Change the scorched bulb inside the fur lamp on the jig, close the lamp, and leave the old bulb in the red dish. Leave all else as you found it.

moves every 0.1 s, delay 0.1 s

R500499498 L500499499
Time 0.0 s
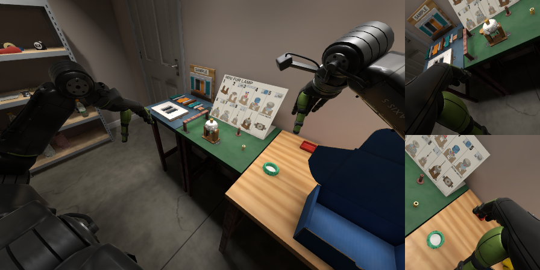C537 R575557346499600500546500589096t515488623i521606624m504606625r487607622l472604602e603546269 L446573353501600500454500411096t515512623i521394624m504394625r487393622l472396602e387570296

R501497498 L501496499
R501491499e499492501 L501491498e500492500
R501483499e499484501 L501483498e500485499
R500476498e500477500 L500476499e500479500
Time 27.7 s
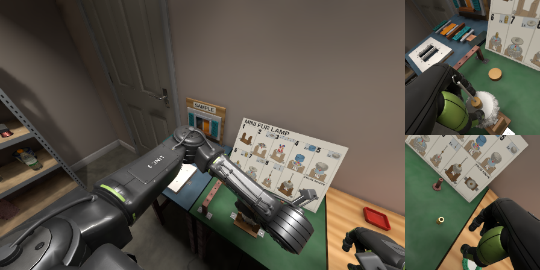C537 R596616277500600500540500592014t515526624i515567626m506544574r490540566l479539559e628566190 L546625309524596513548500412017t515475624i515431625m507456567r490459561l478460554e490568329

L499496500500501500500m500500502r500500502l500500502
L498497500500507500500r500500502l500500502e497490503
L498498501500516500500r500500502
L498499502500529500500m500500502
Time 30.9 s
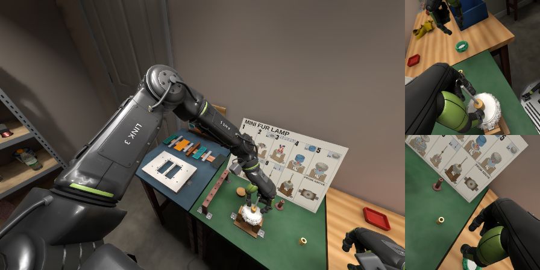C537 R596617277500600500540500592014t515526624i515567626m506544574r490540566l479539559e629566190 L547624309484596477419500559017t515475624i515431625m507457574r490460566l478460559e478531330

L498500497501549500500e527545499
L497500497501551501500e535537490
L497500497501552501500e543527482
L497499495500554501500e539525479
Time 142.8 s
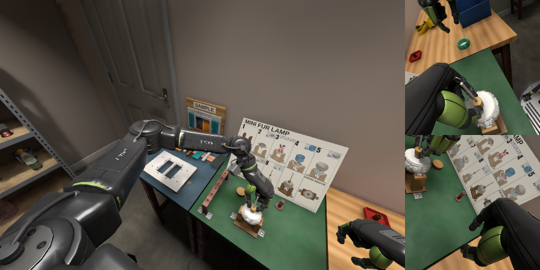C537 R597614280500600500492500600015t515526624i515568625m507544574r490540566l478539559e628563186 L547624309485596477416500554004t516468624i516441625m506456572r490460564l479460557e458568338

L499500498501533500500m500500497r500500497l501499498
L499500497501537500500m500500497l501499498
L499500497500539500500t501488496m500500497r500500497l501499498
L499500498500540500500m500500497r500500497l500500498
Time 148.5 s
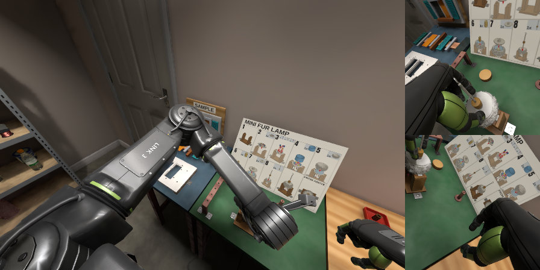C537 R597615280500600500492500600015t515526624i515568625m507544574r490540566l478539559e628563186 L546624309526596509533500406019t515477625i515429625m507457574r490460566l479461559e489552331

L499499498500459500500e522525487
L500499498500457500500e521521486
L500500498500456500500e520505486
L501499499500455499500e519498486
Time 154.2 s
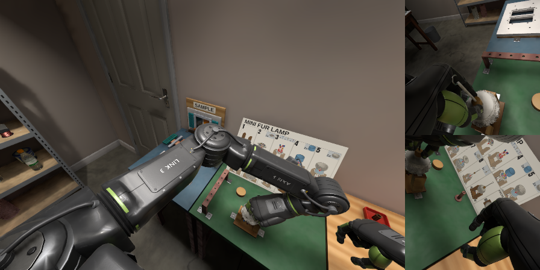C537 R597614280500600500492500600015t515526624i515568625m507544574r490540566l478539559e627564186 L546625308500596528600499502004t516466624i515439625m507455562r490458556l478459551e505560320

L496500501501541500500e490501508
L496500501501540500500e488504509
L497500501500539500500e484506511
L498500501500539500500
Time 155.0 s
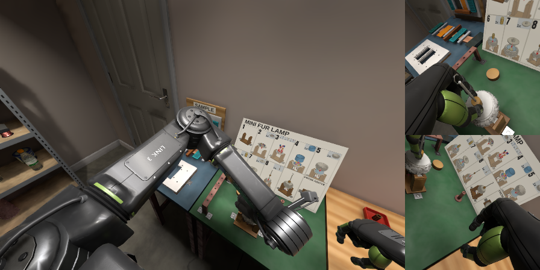C537 R597614280500600500492500600015t515526624i515568625m507544574r490540566l478539559e628564186 L546625309526596511538501408004t516466624i515439625m507455562r490458556l478459551e494553328

L499499502500533500500
L499499502500532499500
L499499501500530499500
L499499501500526500500
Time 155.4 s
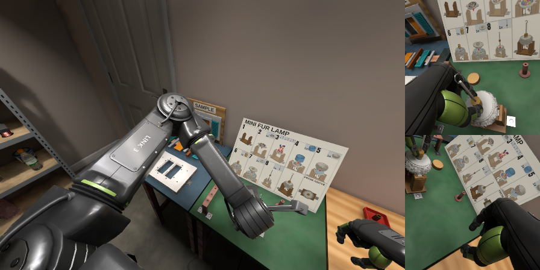C537 R597614280500600500492500600015t515526624i515568625m507544574r490540566l478539559e628563186 L546625309528596497489500401004t516466624i515439625m507455562r490458556l478459551e482546333

L500499501500519500500
L500499500500512500500t499486495i502514495r500499499
L499499500500506500500
hold
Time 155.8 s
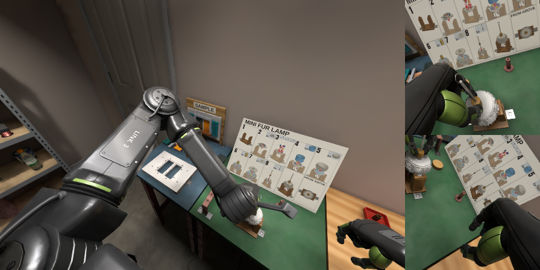C537 R597614280500600500492500600015t515526624i515568625m507544574r490540566l478539559e628563186 L546625309525596490464500407004t515466624i515439625m507455562r490457556l478459551e474543335

hold
Lt500489497i502511497
Lt500496499i501504499
Lt500501500i500499500
Lt500503500i500497500
Lt500505500i500495500
Lt500511500i500490500m500501505r500502504l500500503
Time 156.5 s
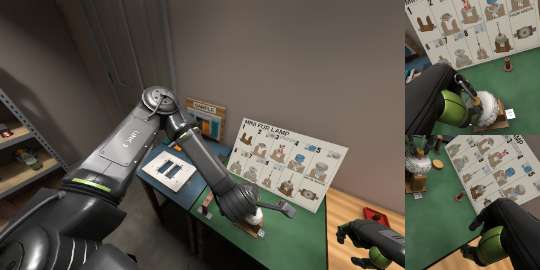C537 R597614280500600500492500600015t515526624i515568625m507544574r490540566l478539559e628563186 L546625309526596490464500407007t515468624i515437625m507455562r490457556l478459551e473543335

Lt500509500i500493500m500501506l500501503
Lt500505500m499499507r500502507l501502506
Lm499500506l500501504
Lm500500505r500500504l500500503
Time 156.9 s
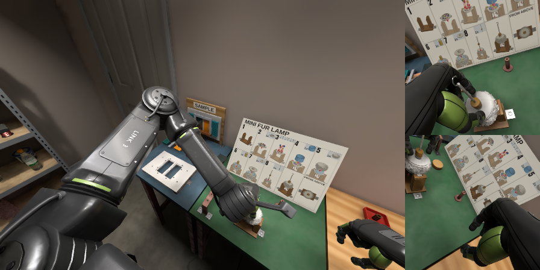C537 R597614280500600500492500600015t515526624i515568625m507544574r490540566l478539559e628563186 L546625309526596490464500407020t515477624i515429625m507456568r490459560l478460554e473543335

Lm500501504r500500502l500500502
Lm500500502r500500502
L499498499r500500502
Lm500500501l500500501
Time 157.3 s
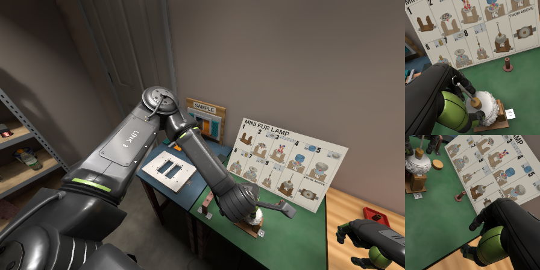C537 R597614280500600500492500600015t515526624i515568625m507544574r490540566l478539559e628563186 L546625309526596490464500407020t515477624i516429625m506456573r490459564l478460558e473543335

L499498500500499499500
L499498500500496499500
L498499499500491500500l501501501
L498499498500483500500
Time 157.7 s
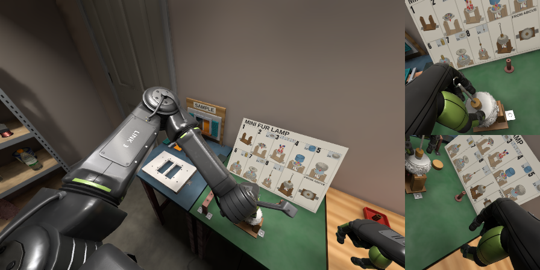C537 R597614280500600500492500600015t515526624i515568625m507544574r490540566l478539559e628563186 L546624309527596491468500405020t515477624i516429625m506456574r490459566l478460559e473543335

L498499497500476500500
L499500497500470500500
L499500498500467500500
L499500497500465500500
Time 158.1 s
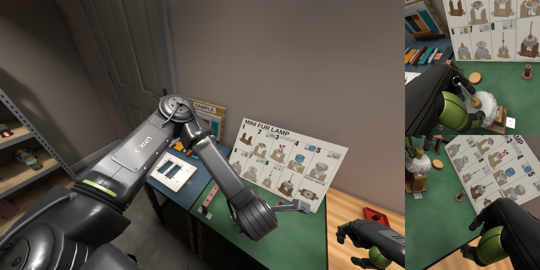C537 R597614280500600500492500600015t515526624i515568625m507544574r490540566l478539559e628563186 L546624309528596502506500400020t515477624i516429625m506456574r490459566l479461560e483547333

L499499497500463500500
L499499497499461500500e528513485
L499500498499459500500e522523487
L500500498500457500500
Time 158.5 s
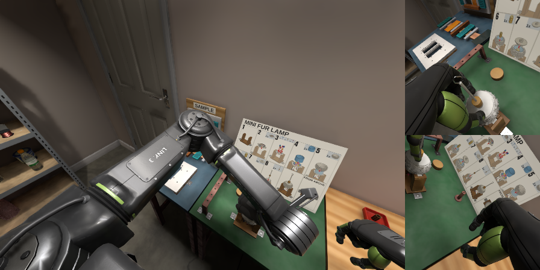C537 R597615280500600500492500600015t515526624i515568625m507544574r490540566l478539559e628564186 L546625309523596517560500420020t515477624i516429625m506456574r490459566l479461560e495555327

L500501498500456500500e518513487
L501498499500455500500e519499486
L501499499500454500500e514498489
L501499499500453500500e511503491
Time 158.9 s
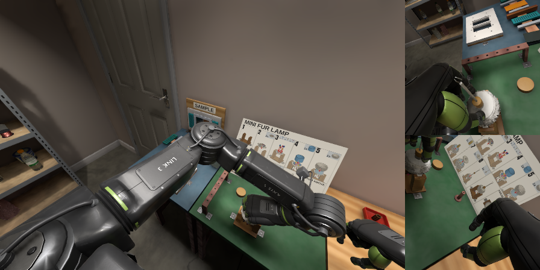C537 R597615280500600500492500600015t515526624i515568625m507544574r490540566l478539559e627563186 L546625308507596527597500476020t515477624i516429625m506456574r490459566l479461560e503560322

L501499500500452499500
L500499501499452499500
L500500502499452499500
L500499502500452500500
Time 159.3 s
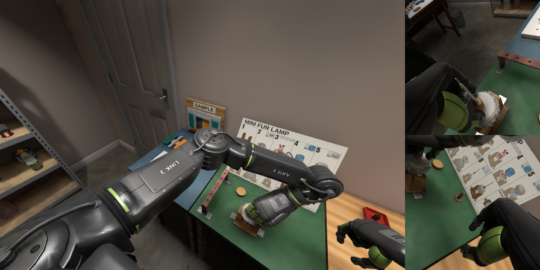C537 R596614280500600500492500600015t515526624i515568625m507544574r490540566l478539559e627564186 L546624308487596524588500547020t515477624i516429625m506456574r490459566l479461560e505563320

L500499502500452500500
L500499502500452500500
L499499502500452500500
L498499503500452499500
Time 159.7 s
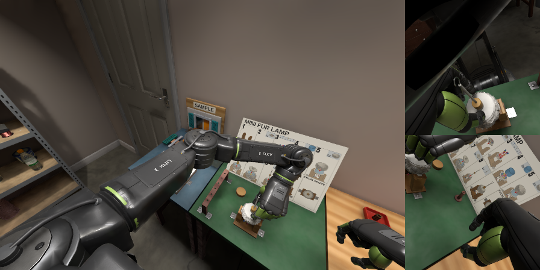C537 R596614280500600500492500600015t515526624i515568625m507544574r490540566l478539559e627563186 L546624309474596509534500594020t515477624i516429625m506456574r490459566l479461560e499567324

L498499503500452499500
L498499502500453500500
L498499502500453500500
L498499502500455499500
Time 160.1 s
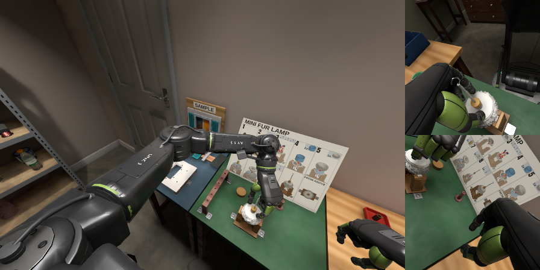C537 R597614280500600500492500600015t515526624i515568625m507544574r490540566l478539559e628563186 L547624309474596490463500593020t515477624i516429625m506456574r490459566l479461560e481570333

L497499502500458499500
L496499501500462500500e460491507
L497499500500468499500e469491504
L498499500500479499500
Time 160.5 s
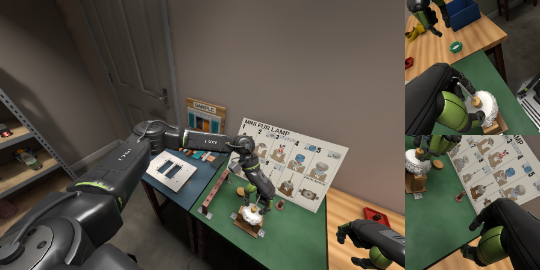C537 R597614280500600500492500600015t515526624i515568625m507544574r490540566l478539559e628563185 L546624309485596477416500554020t515477624i516429625m506456574r490459566l479461560e461568337

L499499500499488500500
L499499500500494500500
hold
hold
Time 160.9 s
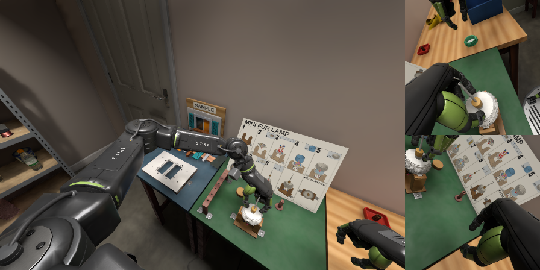C537 R597615280500600500492500600015t515526624i515568625m507544574r490540566l478539559e628563186 L546625309489596475408500539020t515477624i516429625m506456574r490459566l479461560e455567338

hold
Lt500495500i500504500
L499500500499500500500
Lt500495500i500505500
Lt500495500i500505500
Lt500496500i500505500
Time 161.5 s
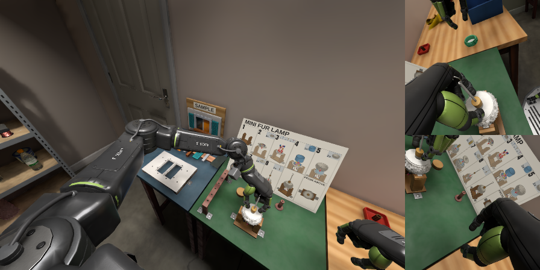C537 R597615280500600500492500600015t515526624i515568625m507544574r490540566l478539559e628563186 L547625309489596474408500539013t515473624i516432625m506456574r490459566l479461560e455567338

Lt500496500i500505500
L499500499t500496500i500505500
L499501499t500496500i500505500
L499501500500503500500t500499499i500502499
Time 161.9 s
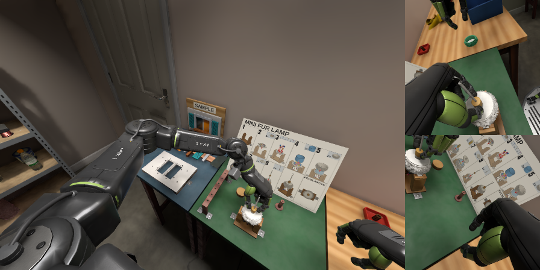C537 R597615280500600500492500600015t515526624i515568625m507544574r490540566l478539559e628563186 L547625309489596474408500540006t515468625i516437626m506456574r490459566l479461560e455567338

L499501499500508500500t500494498i501506498m500500499r500500499l500500499
L499501499500515500500t501488496i502511496m500500497r500500497l500500497
L499500499501522500500t501486495i502514495l501500497
L500500498501528500500m500500497r500500497
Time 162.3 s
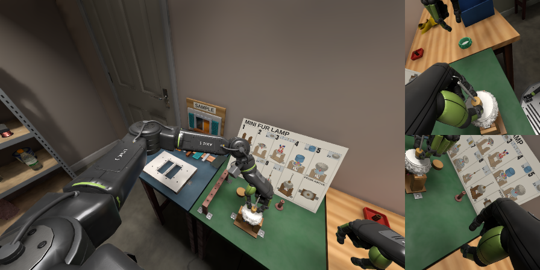C537 R597615280500600500492500600015t515526624i515568625m507544574r490540566l478539559e628563186 L547625309486596476414501550005t516467624i516439625m506456573r490459565l479461559e459569337

L500500498500533500500t500487496m500500497r500500497l501499497
L500500497500537500500i502513496m500500497
L499499497500539500500m500500497r500500497
L499499497500540500500m500500497r499500497l500500498
